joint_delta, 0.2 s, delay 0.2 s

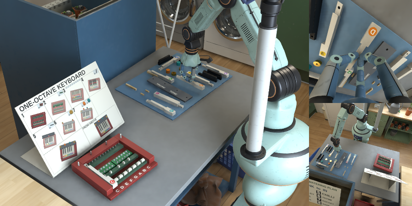R joints 11 39 102 1 35 -106, 497 -100 67, 0 -1 -100, -8 100 -1, 2, tips 0 -14 146, 5 3 146, -6 3 146. Torso joints 320. Base. Camera -576 1213 1140, 57 -57 -59, -70 -71 1

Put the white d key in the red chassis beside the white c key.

R498496501500503502498t500513493i484491489m516491489
